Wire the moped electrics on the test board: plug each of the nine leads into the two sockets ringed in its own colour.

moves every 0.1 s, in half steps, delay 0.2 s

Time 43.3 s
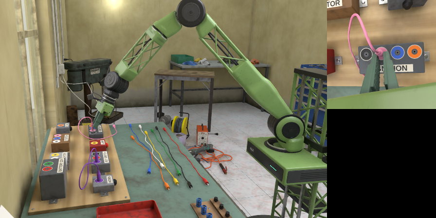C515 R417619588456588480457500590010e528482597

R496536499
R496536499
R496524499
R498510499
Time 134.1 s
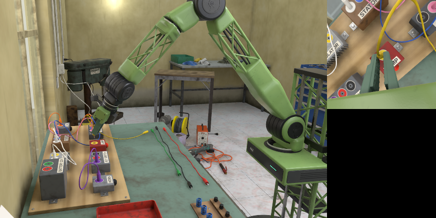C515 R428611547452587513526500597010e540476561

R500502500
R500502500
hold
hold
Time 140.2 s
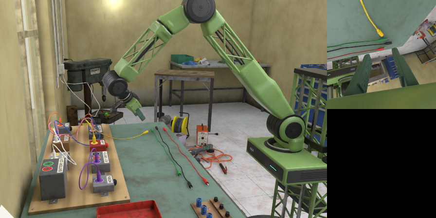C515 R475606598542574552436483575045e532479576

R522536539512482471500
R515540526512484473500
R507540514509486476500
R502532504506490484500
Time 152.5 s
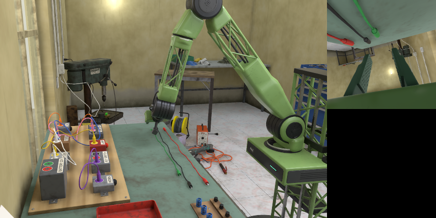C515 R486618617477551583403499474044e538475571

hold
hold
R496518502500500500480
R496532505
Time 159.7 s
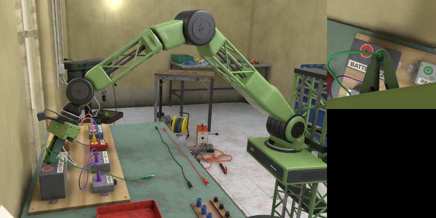C515 R410605467464586463428500570010e526498534

R502498501
hold
hold
R502498501500500500511
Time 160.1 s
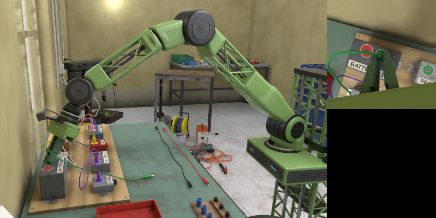C515 R410605467465586464428500570010e526498534

hold
hold
hold
R502496501
R505490504
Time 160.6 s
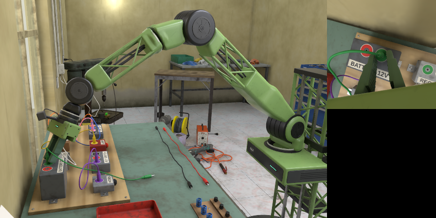C515 R410605467465586464429500570021e526498534

R508478509
R513468513501502498500
R523460519505502494500
R533454523509502486500
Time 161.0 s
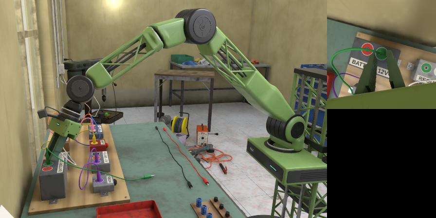C515 R411603468465586464429500570021e527496535

R547458529514504480500
R562474529519506474500
R575488526522508471500
R579498527522508471500
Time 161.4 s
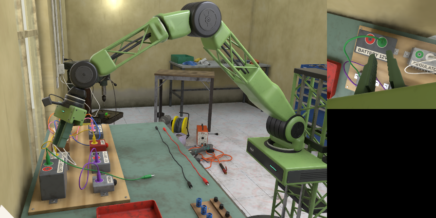C515 R418594473472591470430502572021e532490537

R579504527521508468500
R580510526521506468500
R580512523521506468500
R581512521523506470500
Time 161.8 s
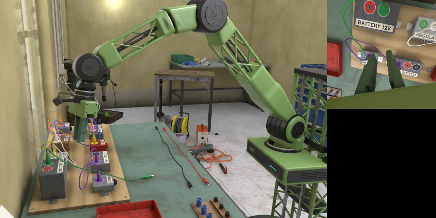C515 R434592479491598486435505576021e537487536

R579518521523508470500
R580520520521508468500
R579520521521506468523
R577524520521506468500
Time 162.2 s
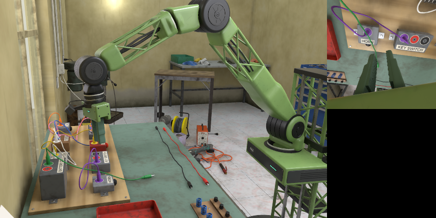C515 R452595484512599501440506580021e538487533

R578526519521508468500
R575530516523508470500
R574532518523506470500
R572536516521506468500
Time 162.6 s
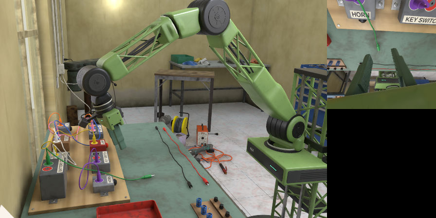C515 R468599488534593515446506584045e537489530

R568540515521508468500
R562548513521508468500
R549552510520506470500
R533554507517506473500
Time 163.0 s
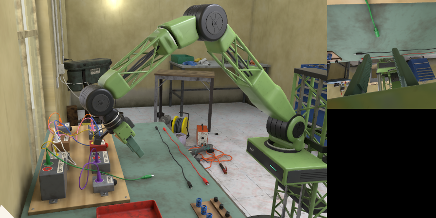C515 R483606492554580527452503587044e534495525

R517548504513504482500
R507536504506502490500
R503522500504502495500
R500510500
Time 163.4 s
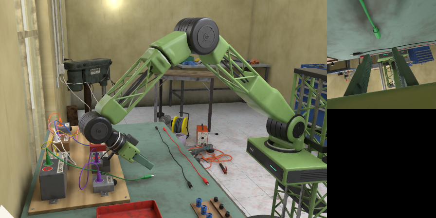C515 R491617494568565534456500590044e527506520

hold
hold
hold
R500518500498500499480
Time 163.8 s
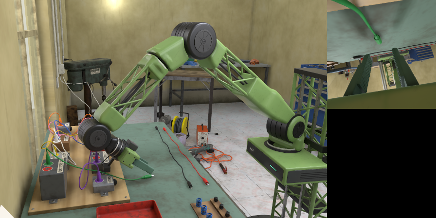C515 R491620494570563534456500590044e525509519

R502536501
R500542500
R500530500
R500520500
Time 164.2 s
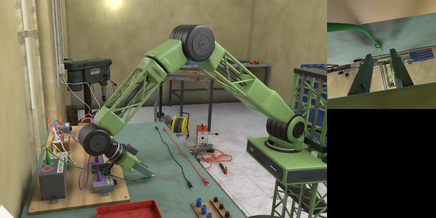C515 R491625494570563534456500590030e524511518

hold
R500504500
R500504500500500500476
hold
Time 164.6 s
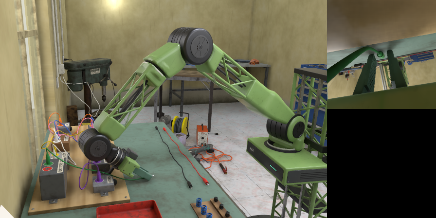C515 R491628494570563534456500590024e522513517

hold
hold
hold
hold
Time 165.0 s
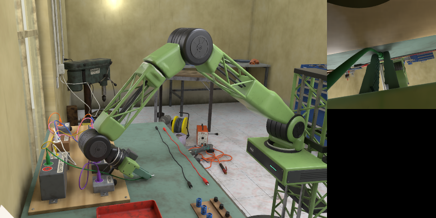C515 R491629494570563534456500590011e522513517

hold
hold
R500488500500500503500
R498470499499502507500
R493450499496504515500
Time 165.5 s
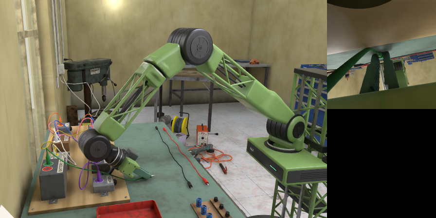C515 R491629494570562534456500590010e522513517

R483440501495506522500
R467436501494508529500
R452436501493508533500
R439442504493508536500
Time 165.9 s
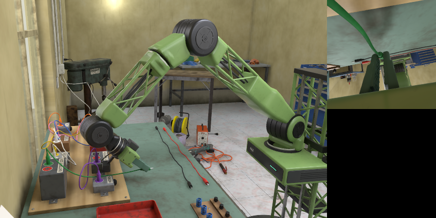C515 R490620494565570531459498591010e528504521

R431448505493510536500
R425456502493510536500
R421460504493510536500
R418466504493508536500
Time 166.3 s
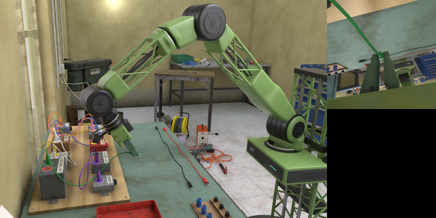C515 R477607495546586523466493594010e534493528

R417470506493510536500
R414474503495510537500
R412478505495510537500
R411482504493508536500
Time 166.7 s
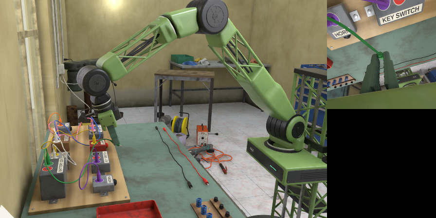C515 R460599496524596516476490596010e537488534

R410484505493508536500
R408488504492510538500
R410492505492510538500
R408498507495510537500
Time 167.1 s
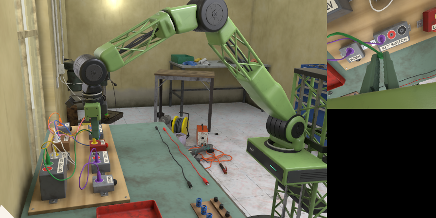C515 R441595497499599511485489598010e537486537

R407504505495508537500
R408514504493508536500
R412522505492510538500
R418540504493510539500
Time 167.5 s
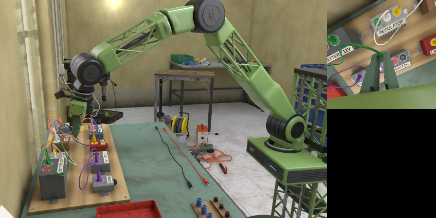C515 R421594498473596507495492600010e534488538

R432552503495510537500
R457558501496508530500
R480558499495506525500
R496550499497504519500
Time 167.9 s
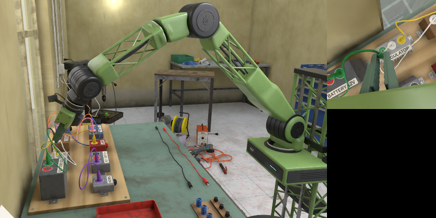C515 R404601499449586505504497600010e530493538

R500542497498502512500
R501528498
hold
hold
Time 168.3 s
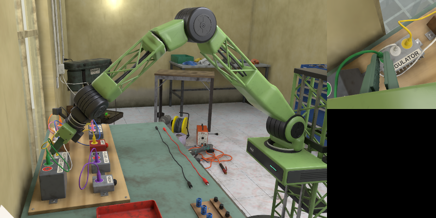C515 R401611498438578505508500600010e527496536

hold
R500502500
R499508502502500501500
R499514502
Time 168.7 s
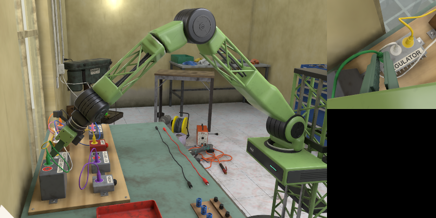C515 R401613499438578505508500600010e527497535

R499516502
R499514502
R500516500
R500518500
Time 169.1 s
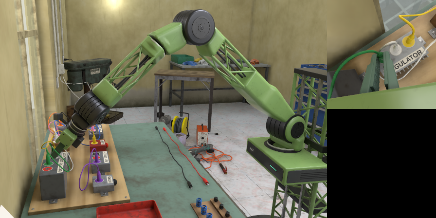C515 R401615499437578505508499600010e526498535

R497522500
R494524500
R494528500
R494534500
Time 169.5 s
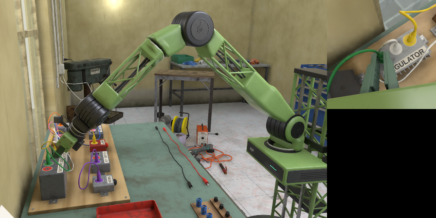C515 R401618499437577505508500600010e525499534

R494530500
R494526500
R497514500
R500502500
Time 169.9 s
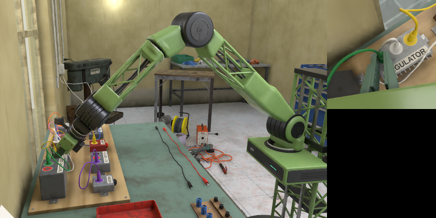C515 R401619499436576505508500600010e524500534

R502500501
R502498501
hold
hold
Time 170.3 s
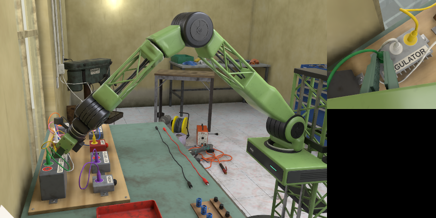C515 R401619499437577505508500600010e525500534

R500498500500500500511
hold
hold
hold
R503498500
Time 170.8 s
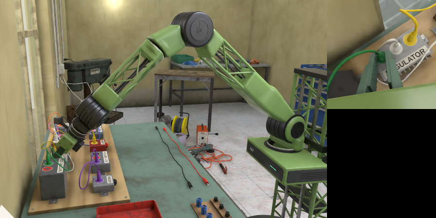C515 R401618499437577505508500600022e525500534

R508492499
R517480499
R525470498498500499500
R537458497497504495500
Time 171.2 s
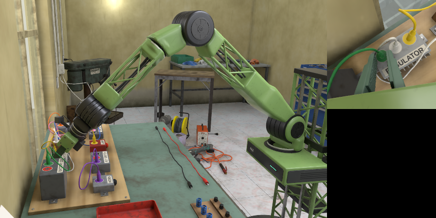C515 R402617499437577505508500600021e525499534

R546454494491508489500
R557452491484512484500
R566458493481514479500
R574466489479516475500
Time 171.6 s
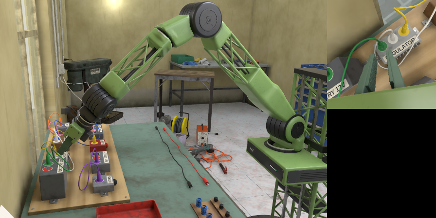C515 R411608498441581504512504599021e532491536

R578472487478516474500
R581474484478516474500
R582480486478518474500
R585484485478518474500
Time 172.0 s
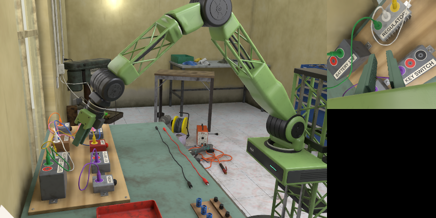C515 R427601495456590497525516596021e541482539

R584486484475518474500
R587490484476518472500
R585492485478516474500
R585494483478516474500
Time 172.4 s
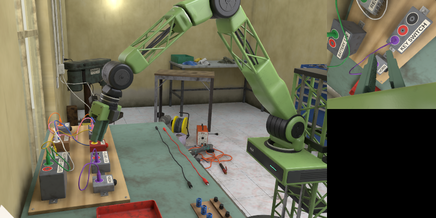C515 R445597492472595485541526587021e549474543

R585496485476518472500
R584500484476518472500
R584500484478518474500
R585502483477518475500
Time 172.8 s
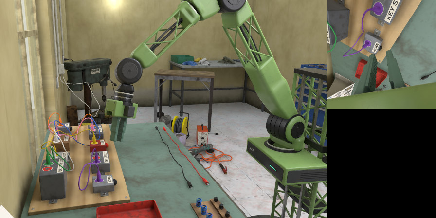C515 R463596489487595472557530576021e555468547

R587506484475518474500
R585506485476516472500
R582508486478516474500
R581512484478516474523
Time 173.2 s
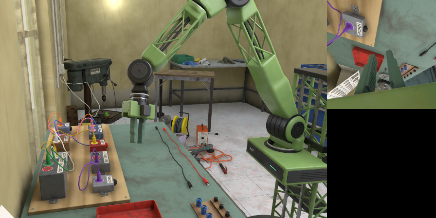C515 R481596485500590457572530562021e560464550

R582514486476518472500
R581516484476518472500
R581518484477516475500
R578524485477516475500
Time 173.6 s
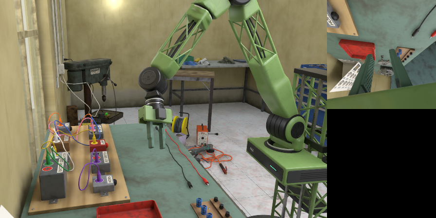C515 R499599482510581442585524547040e563462552

R575530485478516474500
R571538487478516474500
R566546487478516474500
R552552491478516476500
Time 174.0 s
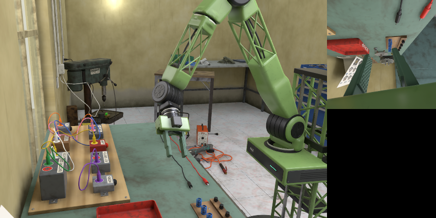C515 R515604478515567428593515533044e562463551

R532554493481514479500
R515550497484512484500
R504542498491506489500
R503526500497502495500
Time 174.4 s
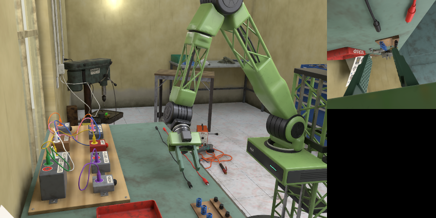C515 R525615476516553417598503520044e552471546

R500512500
hold
hold
hold
